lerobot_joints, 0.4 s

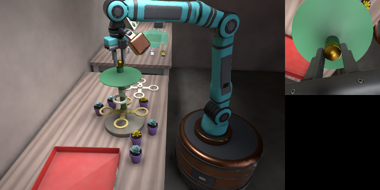R joints -7 6 78 0 96 -108, 701 81 371, 0 0 -100, -90 -43 0, 31. Base. Camera 779 913 747, -18 -81 -56, -97 22 -1
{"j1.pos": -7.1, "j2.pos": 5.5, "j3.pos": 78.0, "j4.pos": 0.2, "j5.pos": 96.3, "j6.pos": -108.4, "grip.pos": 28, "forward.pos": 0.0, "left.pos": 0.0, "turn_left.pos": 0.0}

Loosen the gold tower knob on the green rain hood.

{"j1.pos": -7.1, "j2.pos": 5.7, "j3.pos": 77.4, "j4.pos": 0.1, "j5.pos": 97.0, "j6.pos": -164.9, "grip.pos": 1, "forward.pos": 0.0, "left.pos": -0.1, "turn_left.pos": 0.0}
